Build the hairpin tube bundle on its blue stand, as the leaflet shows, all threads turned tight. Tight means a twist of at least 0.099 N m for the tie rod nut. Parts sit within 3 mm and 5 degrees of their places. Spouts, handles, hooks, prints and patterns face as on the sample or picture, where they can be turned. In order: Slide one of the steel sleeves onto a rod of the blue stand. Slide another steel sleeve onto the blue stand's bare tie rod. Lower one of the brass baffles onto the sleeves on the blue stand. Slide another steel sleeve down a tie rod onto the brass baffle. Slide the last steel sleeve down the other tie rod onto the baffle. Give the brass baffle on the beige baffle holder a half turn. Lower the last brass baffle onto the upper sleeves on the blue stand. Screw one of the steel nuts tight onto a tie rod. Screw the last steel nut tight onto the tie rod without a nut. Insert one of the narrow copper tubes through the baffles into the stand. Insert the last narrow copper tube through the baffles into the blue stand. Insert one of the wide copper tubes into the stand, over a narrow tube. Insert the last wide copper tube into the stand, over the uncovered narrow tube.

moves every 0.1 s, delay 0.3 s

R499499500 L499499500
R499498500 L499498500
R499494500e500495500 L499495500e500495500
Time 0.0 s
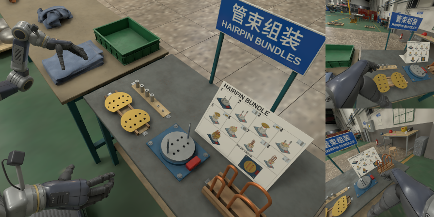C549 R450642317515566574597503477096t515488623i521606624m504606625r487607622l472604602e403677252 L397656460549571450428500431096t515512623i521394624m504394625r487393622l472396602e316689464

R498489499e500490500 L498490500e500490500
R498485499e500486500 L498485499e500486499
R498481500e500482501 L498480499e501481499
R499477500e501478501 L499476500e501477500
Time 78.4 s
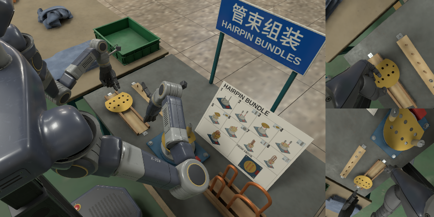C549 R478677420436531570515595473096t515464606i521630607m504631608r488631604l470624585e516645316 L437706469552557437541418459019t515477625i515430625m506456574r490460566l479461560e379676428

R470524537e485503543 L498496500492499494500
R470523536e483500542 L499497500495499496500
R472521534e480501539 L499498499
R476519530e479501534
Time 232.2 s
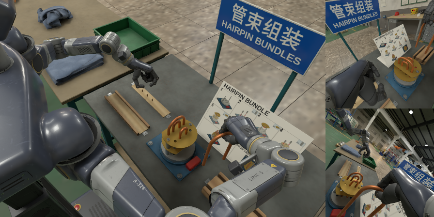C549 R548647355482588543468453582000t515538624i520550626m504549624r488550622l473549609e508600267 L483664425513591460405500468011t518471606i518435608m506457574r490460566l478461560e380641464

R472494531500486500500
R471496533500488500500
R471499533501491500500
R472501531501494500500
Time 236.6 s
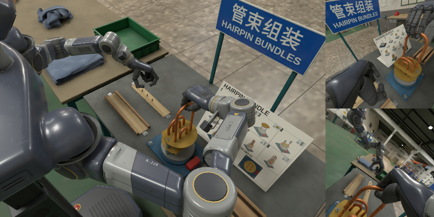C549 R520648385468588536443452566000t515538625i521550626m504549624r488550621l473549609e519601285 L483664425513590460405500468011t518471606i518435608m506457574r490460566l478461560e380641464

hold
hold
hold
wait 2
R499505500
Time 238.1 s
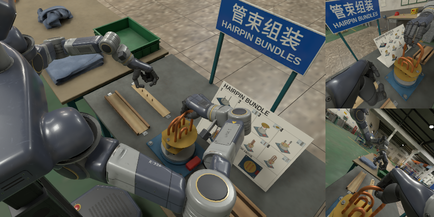C549 R520661386467588535442452566000t515538625i521550626m504549624r488549621l473549609e520608287 L483664425513590460405500468011t518471606i518435608m506457574r490460566l478461560e380641464

R499518499
R499515500
R498514500
R498513499
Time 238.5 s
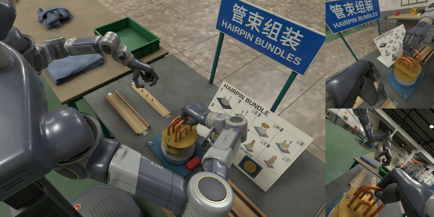C549 R520670385467588535443452566000t515538625i522550626m504549624r488549621l473549609e520614288 L483664425513590460405500468011t518471606i518435608m506457574r490460566l478461560e380641464

R499511499
R499508500
R499504500
hold
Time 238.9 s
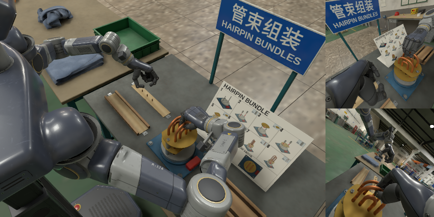C549 R520677386468588535442452566000t515538625i522550626m504549624r488549621l473549609e520618289 L482664425513590460405500468011t518471606i518435608m506457574r490460566l478461560e380641464

hold
hold
R499501499500500500500t501504499i499496499r500499500
R499500499t500499500i500499500r500499500
Rt500498500i500501500m500502500r500502500l500502500
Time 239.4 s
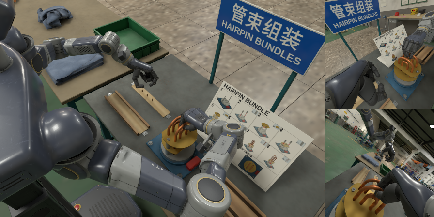C549 R520678386468588535442452566000t515539624i522550626m504549624r488549621l473549609e520619290 L482664425514590460405500468011t518471606i518435608m506457574r490460566l478461560e380641464

R500499499t500497500i500503500m500503500r500504500l500503500
Rt500495500i500504500m500505500r500504500l500504500
R499496500t500490500i500513501m500510500r500507499l499510500
R499487499t499480501i500518500m500518501r500518500l499518500
R499477497t499471500i500521500m500520501r500521500l499522500
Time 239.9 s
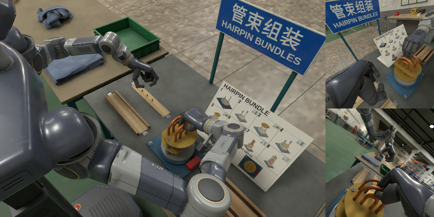C549 R520678386467588535442452566000t516538624i521552626m504551624r488552622l473552609e520619290 L482664425513590460405500468011t518471606i518435608m506457574r490460566l478461560e380641464

R497471489t500476498i500514499l500514500
R496471478t500493499m500508500r500508500l501510500e494478482
R496478465t500506500
R496486455t500509501r500502500
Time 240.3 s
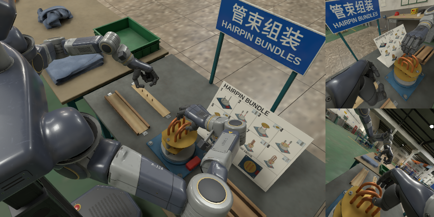C549 R520671385468588535442452566044t515514624i522573626m504572625r488572621l472573610e520616289 L483664425513590460405500468011t518471606i518435608m506457574r490460566l478461560e380641464

R496490451t500506501
R496491451
R496492453
R496492457
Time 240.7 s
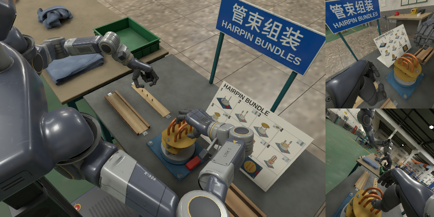C549 R519663368468588536443452566047t515515624i522577625m504577625r488577621l473579610e515608277 L482664425513590460405500468011t518471606i518435608m506457574r490460566l478461560e380641464

R496494468
R497496480
R498498490
hold
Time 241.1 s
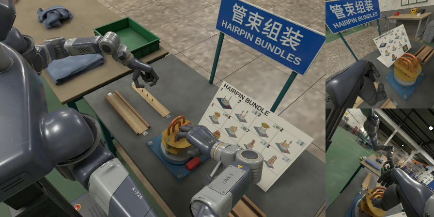C549 R518659349468588536443452566045t515517625i522577625m504577625r488577621l473579610e505604263 L483664425513590460405500468011t518471606i518435608m506457574r490460566l478461560e380641464

hold
hold
hold
hold
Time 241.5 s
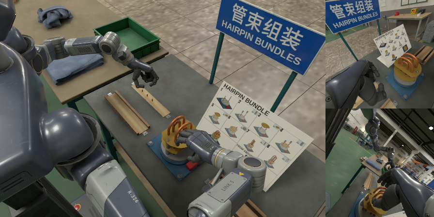C549 R518659345468588535442452566045t515517625i522577625m504577625r488577621l473579610e502603260 L483664425513590460405500468011t518471606i518435608m506457574r490460566l478461560e380641464

hold
hold
hold
hold
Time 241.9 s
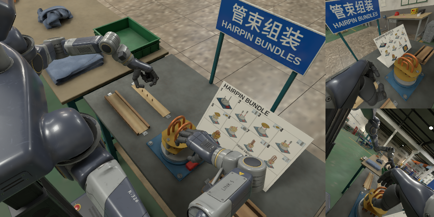C549 R518659345467588535442452566045t515517625i522577625m504577625r488577621l473579610e502603260 L483664425513590460405500468011t518471606i518435608m506457574r490460566l478461560e380641464

hold
hold
hold
hold
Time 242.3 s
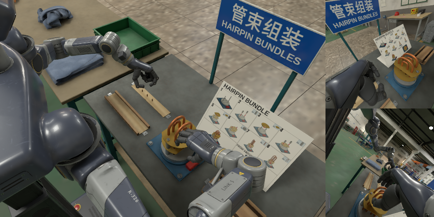C549 R518659345467588535442452566045t515517625i522577625m504577625r488577621l473579610e502603261 L483664425513590460405500468011t518471606i518435608m506457574r490460566l478461560e380641464

done
